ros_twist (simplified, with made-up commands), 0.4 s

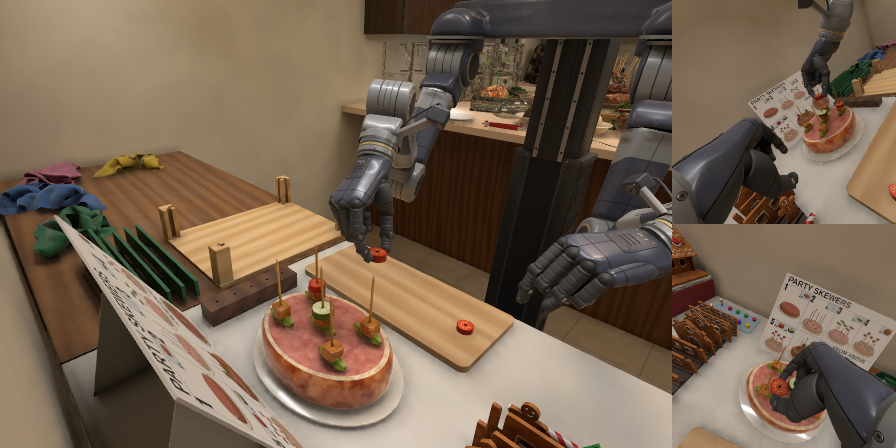R 578 1 210, -1 31 -95, 100 0 0, 13, tips 16 26 124, 15 64 125, 7 44 68, -10 41 61, -21 40 55. L 495 210 193, 27 -40 -88, -78 44 -44, 18, tips 15 -23 125, 16 -70 126, 6 -44 74, -10 -40 66, -22 -39 59. Base. Camera 965 328 489, -62 -66 -43, -73 68 1

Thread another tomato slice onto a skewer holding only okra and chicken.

right_twist: {linear: {x: 0.199, y: -0.018, z: 0.021}, angular: {x: 0.00, y: 0.00, z: 0.00}}
right_gripper: {position: 0.000}
right_thumb: {thumb_x: 0.000, thumb_y: 0.003, thumb_z: -0.001}
right_index: {index_x: 0.000, index_y: -0.002, index_z: 0.000}
right_middle: {middle_x: 0.000, middle_y: 0.000, middle_z: 0.000}
right_ring: {ring_x: 0.000, ring_y: 0.000, ring_z: 0.000}
right_little: {little_x: 0.000, little_y: 0.000, little_z: 0.000}
left_twist: {linear: {x: 0.000, y: 0.000, z: 0.000}, angular: {x: 0.00, y: 0.00, z: 0.00}}
left_gripper: {position: 0.019}
left_thumb: {thumb_x: 0.000, thumb_y: 0.000, thumb_z: 0.000}
left_index: {index_x: 0.000, index_y: 0.000, index_z: 0.000}
left_middle: {middle_x: 0.000, middle_y: 0.000, middle_z: 0.000}
left_ring: {ring_x: 0.000, ring_y: 0.000, ring_z: 0.000}
left_little: {little_x: 0.000, little_y: 0.000, little_z: 0.000}
cmd_vel: {linear: {x: 0.000, y: 0.000}, angular: {z: 0.000}}
